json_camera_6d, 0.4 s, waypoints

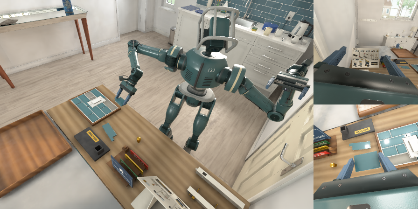R -238 -30 1074, -53 83 15, -71 -53 45, 72. L 541 -58 687, -71 50 -50, -70 -42 58, 110. Base. Camera 936, 9 -71 -70
{"right": {"position": [-0.238, -0.030, 1.074], "rotation": [-0.459, -0.131, -0.879, -0.714, -0.535, 0.452], "gripper": 0.072}, "left": {"position": [0.541, -0.058, 0.687], "rotation": [-0.082, -0.762, -0.642, -0.697, -0.417, 0.584], "gripper": 0.110}, "base": [0.000, 0.000, 0.000]}

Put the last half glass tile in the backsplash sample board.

{"right": {"position": [-0.363, -0.096, 1.123], "rotation": [-0.451, -0.124, -0.884, -0.719, -0.536, 0.442], "gripper": 0.063}, "left": {"position": [0.541, -0.058, 0.687], "rotation": [-0.082, -0.762, -0.642, -0.698, -0.416, 0.583], "gripper": 0.110}, "base": [0.000, 0.000, 0.000]}
